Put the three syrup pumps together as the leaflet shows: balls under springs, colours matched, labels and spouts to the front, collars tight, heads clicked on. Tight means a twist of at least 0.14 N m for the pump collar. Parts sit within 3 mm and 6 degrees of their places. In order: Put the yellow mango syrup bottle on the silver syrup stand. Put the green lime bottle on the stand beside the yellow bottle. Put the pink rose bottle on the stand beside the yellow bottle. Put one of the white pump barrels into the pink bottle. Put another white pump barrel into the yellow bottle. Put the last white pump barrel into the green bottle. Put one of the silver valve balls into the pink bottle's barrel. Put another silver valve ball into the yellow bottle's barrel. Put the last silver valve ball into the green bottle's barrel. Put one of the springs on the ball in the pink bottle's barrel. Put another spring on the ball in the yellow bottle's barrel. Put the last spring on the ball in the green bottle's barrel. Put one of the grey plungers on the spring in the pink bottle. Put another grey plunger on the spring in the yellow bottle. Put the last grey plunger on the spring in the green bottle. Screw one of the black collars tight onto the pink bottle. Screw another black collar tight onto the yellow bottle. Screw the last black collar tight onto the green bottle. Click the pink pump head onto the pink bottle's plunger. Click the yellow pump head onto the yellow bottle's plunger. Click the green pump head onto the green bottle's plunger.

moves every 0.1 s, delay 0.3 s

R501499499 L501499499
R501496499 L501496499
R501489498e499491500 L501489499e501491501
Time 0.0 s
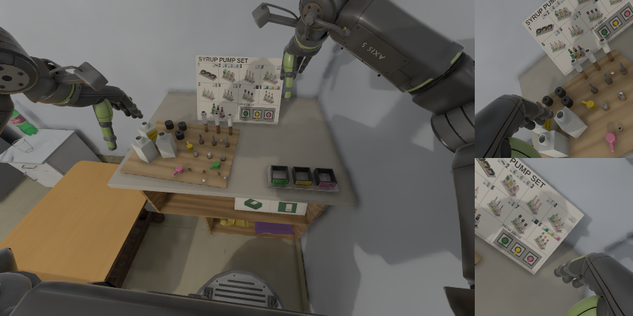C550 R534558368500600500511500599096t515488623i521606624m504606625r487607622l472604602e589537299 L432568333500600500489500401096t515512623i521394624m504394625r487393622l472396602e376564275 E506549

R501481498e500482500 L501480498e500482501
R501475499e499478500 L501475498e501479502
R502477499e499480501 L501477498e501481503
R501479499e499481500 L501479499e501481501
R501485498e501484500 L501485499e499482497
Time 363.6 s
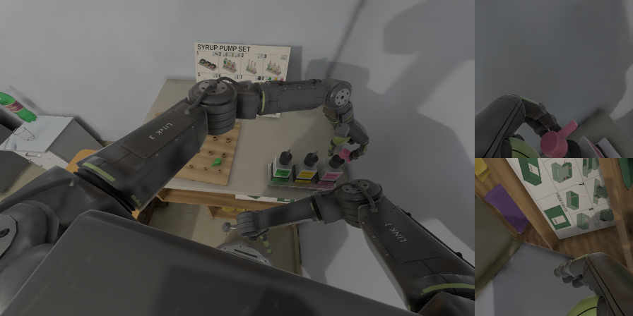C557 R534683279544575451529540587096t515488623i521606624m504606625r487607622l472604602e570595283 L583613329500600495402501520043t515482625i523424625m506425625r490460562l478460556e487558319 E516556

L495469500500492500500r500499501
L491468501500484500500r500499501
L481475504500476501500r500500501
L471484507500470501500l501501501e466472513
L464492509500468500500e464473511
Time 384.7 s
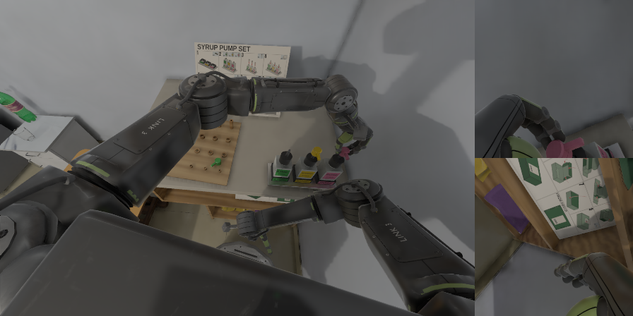C557 R534682279544575451529540587096t515488623i521606624m504606625r487607622l472604602e570595283 L583609330502600496400501493018t515469624i524436625m505437625r490457556l478458550e483557322 E516556

L499499497501501500500t501489497i498505499m501506498
L499499497t501491498i498504499m501505498
L499499497501501500500t501492498m500504498
Lt500494498i500503499r500500501l500500501
Lm500503499
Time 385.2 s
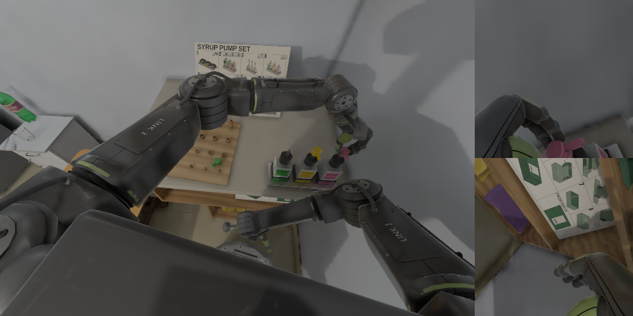C557 R534682279544575451529540587096t515488623i521606624m504606625r487607622l472604602e570595283 L583609330501600495400501493018t515469624i524436625m506437625r490457556l478458550e483557322 E516556

Lt500495499i500502500r500501502l501501502
Lr500501502l501501502
Lt500495499r500501502l501501502
Lm500503499r500501502
Ll500501502
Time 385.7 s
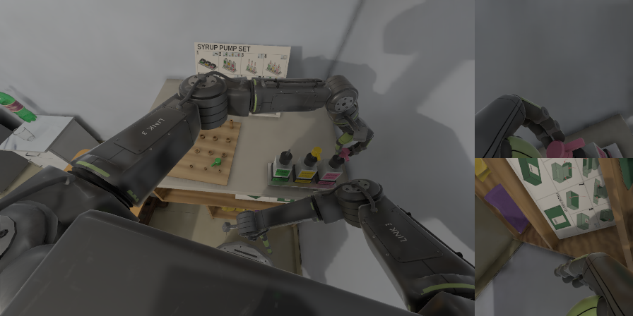C557 R534682279544575451529540587096t515488623i521606624m504606625r487607622l472604602e570595283 L583609329501600496400501494020t515470624i524435625m507436625r490457557l478458552e483557322 E516556

L499497499501499499500t500496499r500500502
L499496499502498499500
L498495500502498499500
L498495500502498499500i500501499
L499495501
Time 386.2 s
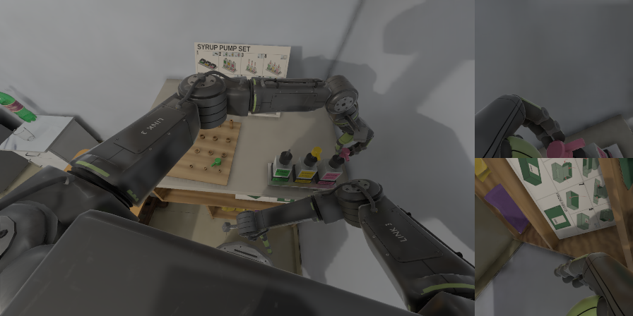C557 R534682279544575451529540587096t515488623i521606624m504606625r487607622l472604602e570595283 L583608329502600497400502494020t515471625i524435625m507436625r490459560l478460554e482556322 E516556

L499497500501499499500
hold
hold
L499500499
L499502499499500500500
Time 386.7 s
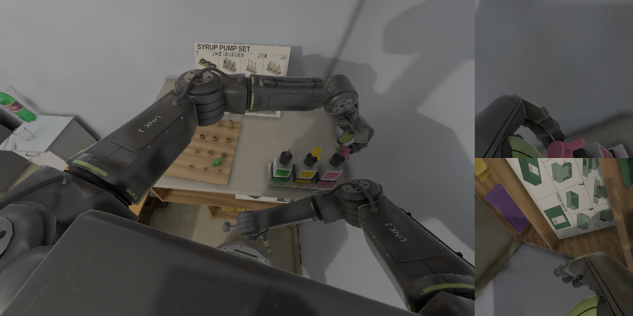C557 R534682279544575451529540587096t515488623i521606624m504606625r487607622l472604602e570595283 L583607330504600500401504490020t515471625i524435625m507436625r490458561l478460555e481555323 E516556

L499502499
L500502499499500500500
L499501498499500500500
L499500498499500500500
L499499498
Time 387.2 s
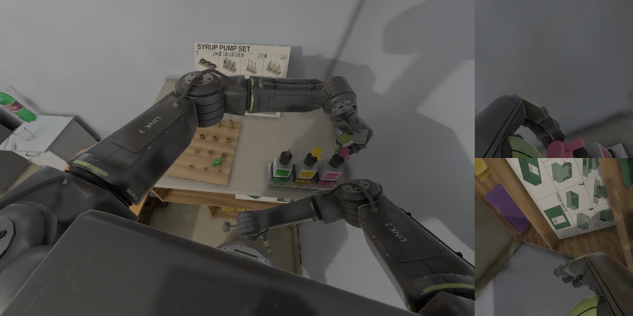C557 R534682279544575451529540587096t515488623i521606624m504606625r487607622l472604602e570595283 L583608330504600499401504490020t515471625i524435625m507436625r490458561l478460555e481556323 E516556

hold
L499499498
hold
hold
hold
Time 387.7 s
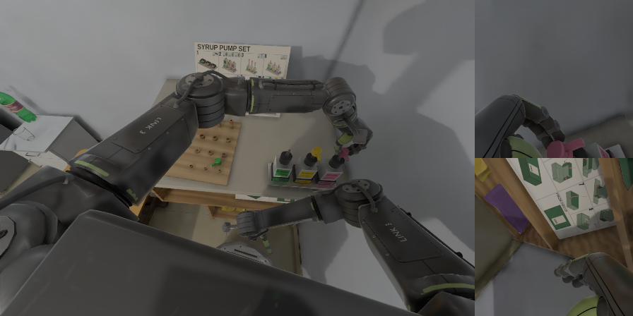C557 R534682279544575451529540587096t515488623i521606624m504606625r487607622l472604602e570595283 L583609329504600498401503490020t515471625i524435625m507436625r490458561l478460555e481556323 E516556

hold
L500498499t501498500i500501500m500501500
L500498498t500499500i500501500m500501500
L500498498t500502500i500498500m500498500
L499497498t500504500i500495500m500496500
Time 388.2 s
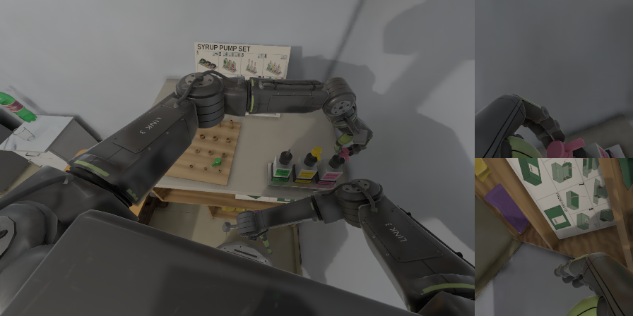C557 R534682279544575451529540587096t515488623i521606624m504606625r487607622l472604602e570595283 L583609329504600498401503490020t515471625i524435625m507436625r490458561l478460555e481556323 E516556

L499496499t500511499i500488500m500488499r500500501l500500501
L499494499i500491501m500490500r500500502l500501502
L498486499t500507500i500495500l501501503
L494478500500502500500t500502500r500500502
L479476502500505500500r500500502e481487509
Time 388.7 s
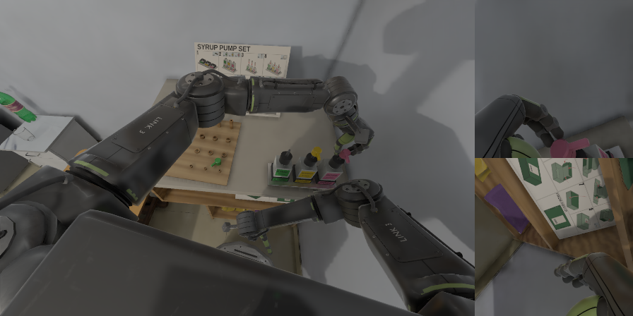C557 R534682279544575451529540587096t515488623i521606624m504606625r487607622l472604602e570595283 L583608329503600498401503490035t515478624i524427625m507428625r490458561l478460555e481556323 E516556

L461478505500507500500l500500502e463490514
L446485508500508500500r500500502e451496516
L438494509500508501500r500501501e445500513
L435502508501508501500r500501501
L437503508501508500500r500501501
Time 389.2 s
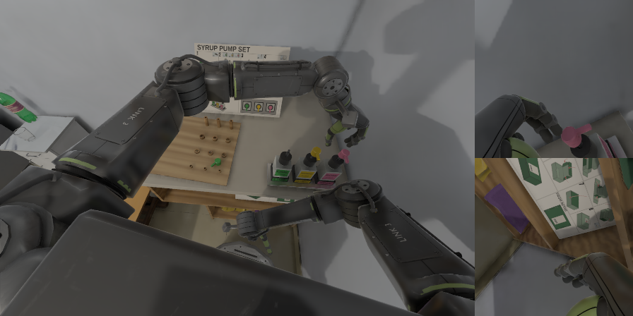C557 R534683279544575451529540587096t515488623i521606624m504606625r487607622l472604602e569595283 L572598331504600498400503498043t515482624i524425625m507424625r490459564l479461559e472552326 E516556

L437511508500508501500
L438513509500508501500e446511494
L438515508500508501500e447509490
L438517508500507501500
L440520508500507501500
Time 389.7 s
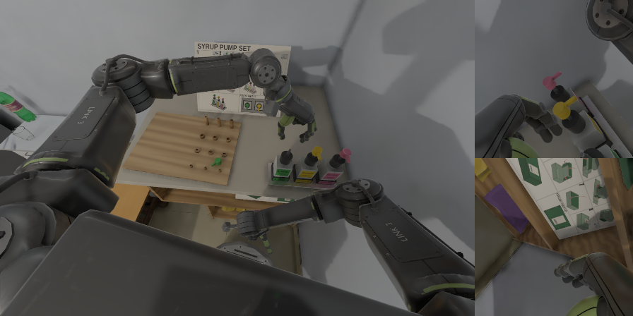C557 R534682279544575451529540587096t515488623i521606624m504606625r487607622l472604602e570595283 L538599336503600499401503513043t515482624i524425625m507424625r490460566l479461560e441554330 E516556

L441522508500507501500
L443525508500507501500e463509481
L445529507501508501500e468507481
L449534507501508501500
L454539506501507501500
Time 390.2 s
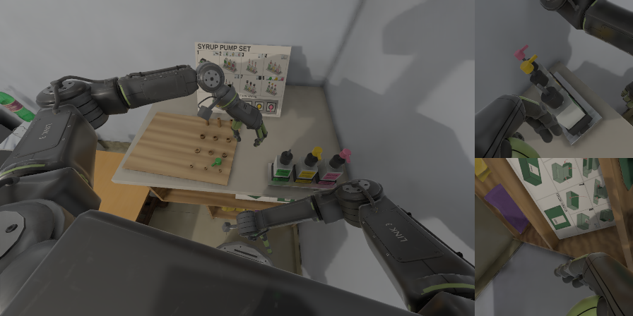C557 R534682279544575451529540587096t515488623i521606624m504606625r487607622l472604602e570595283 L508609341502600499403502525043t515482624i524425625m507424625r490460566l479461560e415560322 E516556

L467543505500506501500
L480545503500505501500
L491537500
L498525499501501501500
L501511499
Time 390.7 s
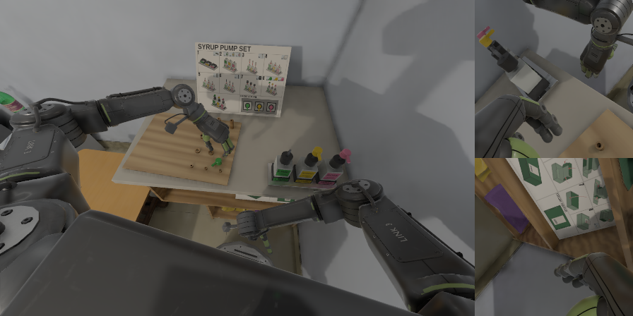C557 R534682279544575451529540587096t515488623i521606624m504606625r487607622l472604602e571595283 L483629345501600500407501537043t515482624i524425625m507424625r490460566l479461560e402566313 E516556

hold
L500499499
hold
L501500499t500495500i500504500m500505500
L502503500
L503508500i500504500m500505500e505502503
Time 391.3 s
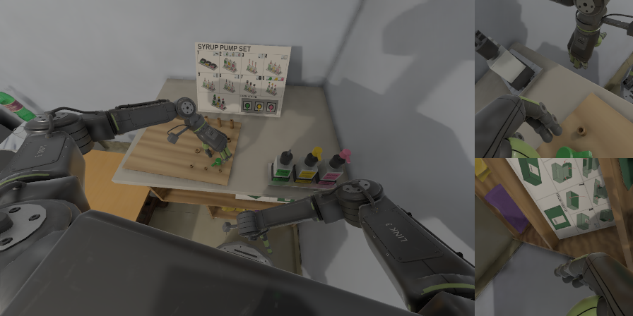C557 R534682279544575451529540587096t515488623i521606624m504606625r487607622l472604602e571595283 L480642345500600500408500540043t515482624i524425625m507424625r490460566l479461560e404572312 E516556

L502510500t500496500i500504500m500505500e504502502
L502509500i500504500m500505500
L501507499t500496500i500504500m500505500
L500505499t500496500i500504500m500505500
Lt500496500i500504500m500505500
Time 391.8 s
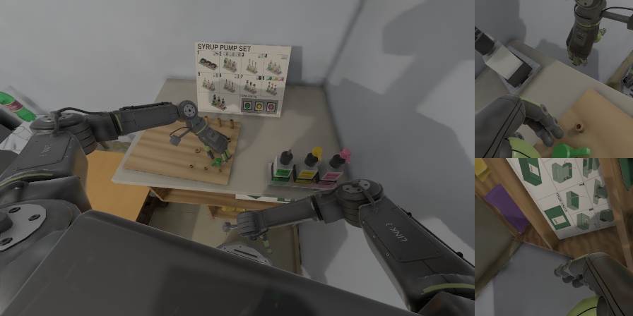C557 R534682279544575451529540587096t515488623i521606624m504606625r487607622l472604602e571595283 L480645346500600500408500540031t515476624i524430625m507431625r490460566l479461560e405572313 E516556

Lt500496500i500504500m500506500
Lt500501500i500504500m500501499
L501499499i500504500m500500499
Lt500495499i499501500m499504499
Lt501486497i499503499m499507498r500500498l500499498
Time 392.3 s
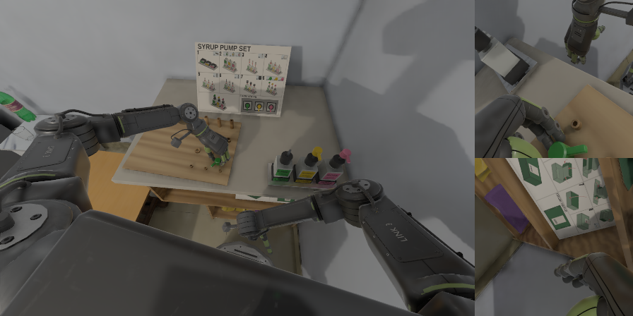C557 R534682279544575451529540587096t515488623i521606624m504606625r487607622l472604602e571595283 L480647346500600500408500540021t515473625i524435625m507437626r490460566l479461560e406574313 E516556

Lr500500497l501500497
Lt501485496i499505498m500507497l501500497
L502499499i499506498r500500497l501499497
Lr500500497l501500498
Lt500486496l500500498
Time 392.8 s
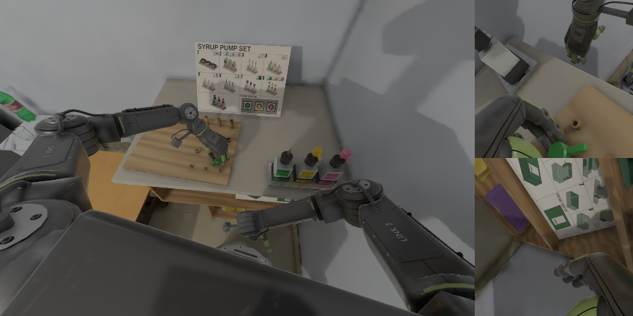C557 R534682279544575451529540587096t515488623i521606624m504606625r487607622l472604602e571595283 L481647346500600500408500540019t516472624i524437625m506439625r490460564l479461557e406574313 E516556

Lr500500497l500500498
hold
Lr500499497l500499498
L501494498500499500500
L502484498500498500500
L507471498500496500500r499499498l500499499
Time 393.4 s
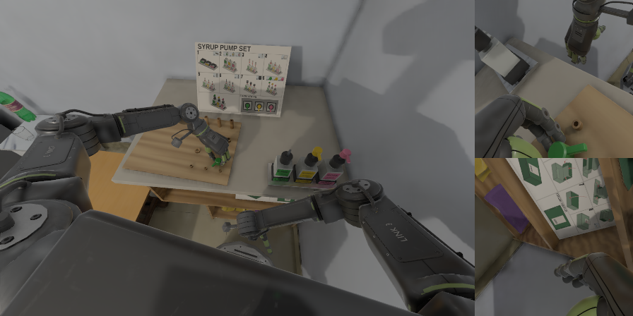C557 R534682279544575451529540587096t515488623i521606624m504606625r487607622l472604602e571595283 L481648346500600500408500540018t516471624i524437625m506439625r491460559l479460553e406574313 E516556

L514461496500494500500
L523455494500491500500
L531453492500489500500e504479509
L537454491500489500500m500508497r500498499l500499499e510480512
L541457490500488500500
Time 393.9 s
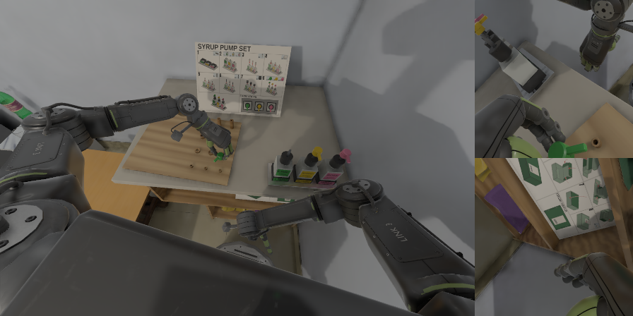C557 R534682279544575451529540587096t515488623i521606624m504606625r487607622l472604602e571595283 L484637345500600500406500534018t516471624i524437625m506439625r490458557l478459552e404570313 E516556

L544461489499487500500
L546463489499487500500
L548464488500487500500
L549466488500487500500e535482517
L549470488500486500500e540481516
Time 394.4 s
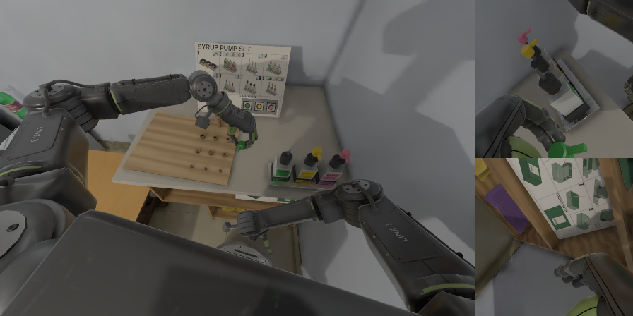C557 R534682279544575451529540587096t515488623i521606624m504606625r487607622l472604602e571595283 L506612340500600500401500510018t516471624i524437625m507439625r490457555l478458551e410560319 E516556

L550474488500485500500e544480514
L546480489500485500500
L538488491500486500500
L526499493500489499500t499486496
L512507496500493499500
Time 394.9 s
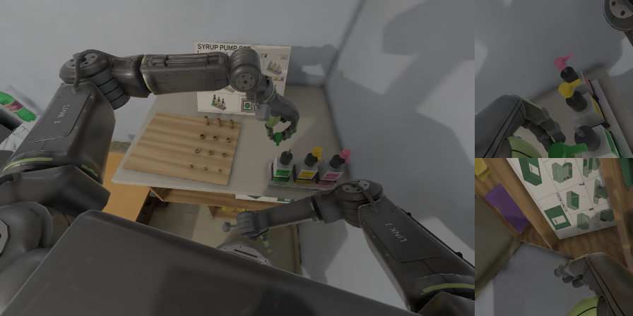C557 R534682279544575451529540587096t515488623i521606624m504606625r487607622l472604602e570595283 L533595335500600500401500485018t516471624i524437625m507439625r490457555l478458551e430550328 E516556

L503509498
L500505499500499500500m499509496
hold
hold
hold
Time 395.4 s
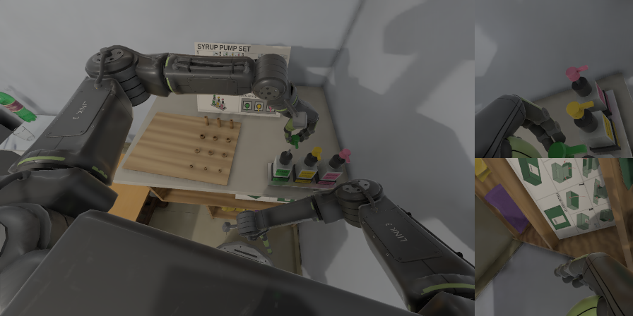C557 R534682279544575451529540587096t515488623i521606624m504606625r487607622l472604602e570595283 L542596333500600500404500471018t515471624i524437625m507439626r490457555l478458551e442549330 E516556

L499507498500503500500
L498514498500505499500
L498515499
L499512499500501500500
L500509499
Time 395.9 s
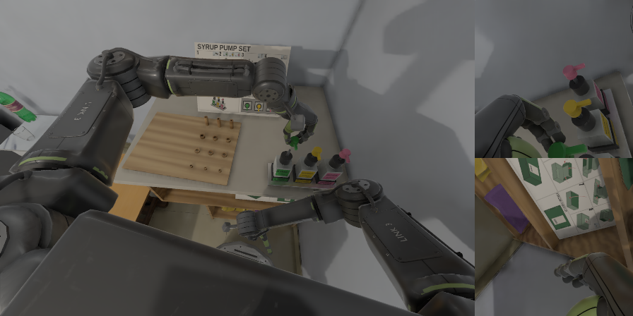C557 R534682279544575451529540587096t515488623i521606624m504606625r487607622l472604602e570595283 L542599332500600500404500473018t515471624i524437625m506439625r490457555l478458551e442550330 E516556

L501506499
L501505499
L500504498
L499504499
L499505499
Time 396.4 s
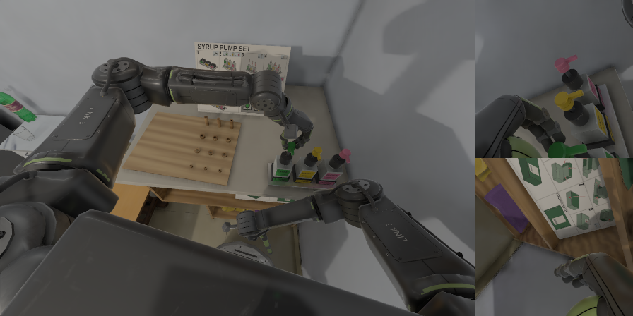C557 R534682279544575451529540587096t515488623i521606624m504606625r487607622l472604602e570595283 L542605333501600500403500475018t515471624i524437625m506439625r490457555l478458551e441554330 E516556

L499507499
L499508499t501484495i499507498m500509496
L499509500t501482495m500510496
L499510500t501481494i499508497m500511495
L499511499
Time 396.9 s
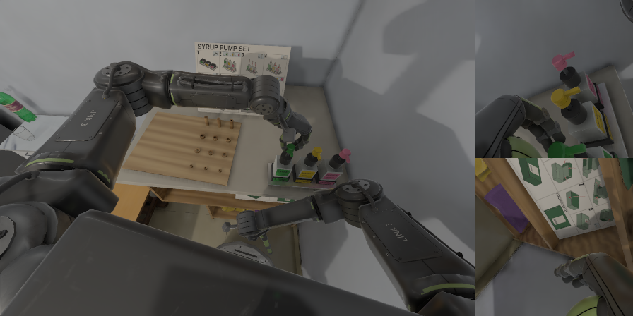C557 R534682279544575451529540587096t515488623i521606624m504606625r487607622l472604602e570595283 L542607333501600500403501475018t515471624i524437625m506439625r490457555l478458551e441556330 E516556

L499512499500500501500i498507498
hold
hold
L499504499
L499499499e500494501
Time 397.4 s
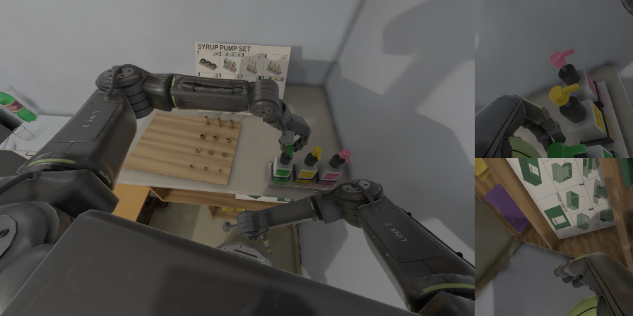C557 R534682280544575451529540587096t515488623i521606624m504606625r487607622l472604602e570595283 L542609333502600500403502475018t515471624i524438624m506440624r490457555l478458551e441557330 E516556

L499496499501500501500e501493501
L499493499
L500493499502500500500
hold
L500500499
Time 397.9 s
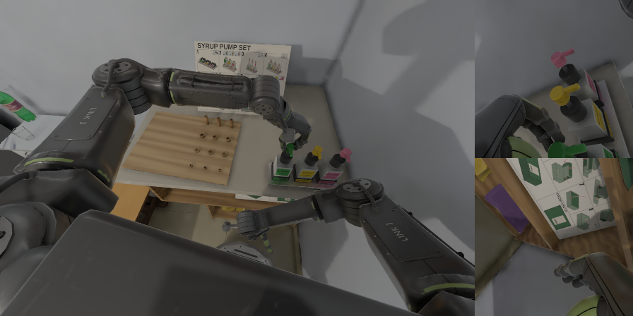C557 R534681279544575451529540587096t515488623i521606624m504606625r487607622l472604602e570595283 L541607333500600501403500475018t515471624i523437625m507439625r490457555l478458551e441554330 E516556

L500502500499500500500
L500503500498500500500
L501502500497500500500
L501501500497500500500
L500500501497500500500
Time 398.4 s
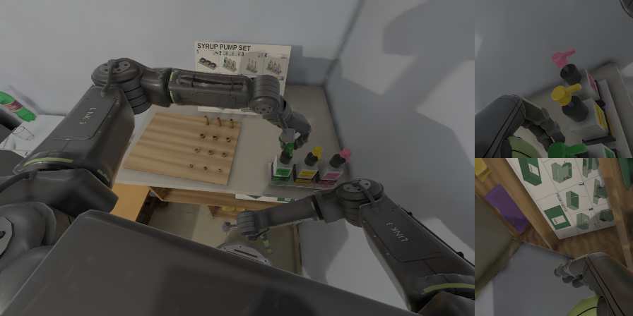C557 R534681279544575451529540587096t515488623i521606624m504606625r487607622l472604602e570595283 L541607333500600501403501475018t515471624i523437625m507439625r490457555l478458551e441554330 E516556

hold
hold
hold
L500500499
Lt500485496i500505498m499508496
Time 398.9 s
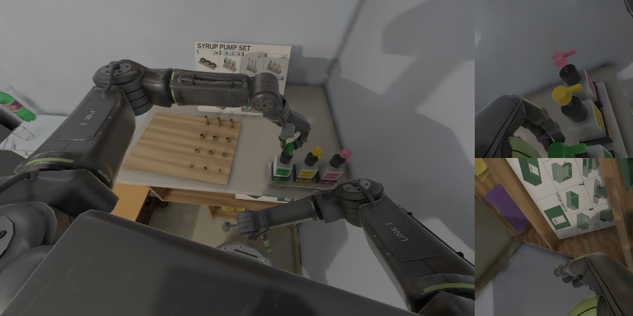C557 R534681279544575451529540587096t515488623i521606624m504606625r487607622l472604602e570595283 L542608334501600497403500475018t515471624i523437625m507439625r490457555l478458551e441555330 E516556

L500500497t500489497i500504499m499507497
L500500496501501500500t500491498i500502500m500506498
L500500496t500493498m500505498
L500499497501500500500t500494499i499502500r500500501l500501501
Lt499495499i500501499m500504498r500501502l501501501
Lm500504499l501501502
Lt500495499m500503499r500501502l501501502
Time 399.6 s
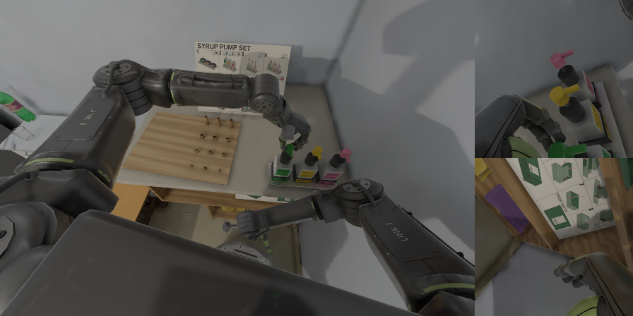C557 R534681279544575451529540587096t515488623i521606624m504606625r487607622l472604602e570595283 L542608333501600498403500476019t515472624i524437625m506439625r490457555l478458551e441555330 E516556

Lr500501502
L500499499501500500500t500496499m500503499r500501502l500501502
L500498498502500500500i499500500
L500496498503500501500r500500501
L501494498504500501500r500500501
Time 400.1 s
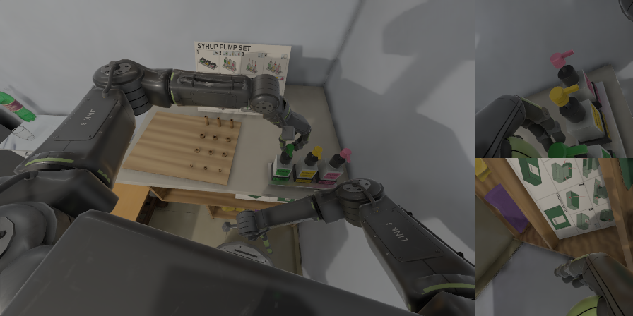C557 R534681279544575451529540587096t515488623i521606624m504606625r487607622l472604602e570595283 L541607333500600498403500476020t515473624i524436625m506439625r490458559l479459553e441555330 E516556

L501495497504500500500
L500497497502499500500r500500501l501500501
L500498499501498500500m500503499
L500498499501499500500
L500499499
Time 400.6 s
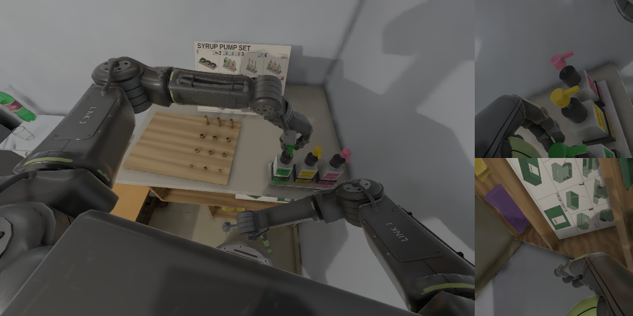C557 R534681279544575451529540587096t515488623i521606624m504606625r487607622l472604602e570595283 L541606332500600504403501476020t515473624i523436625m506439625r490459560l478460555e441554330 E516556

L500501499
L500502499
L500502498
L500502498
L500502498
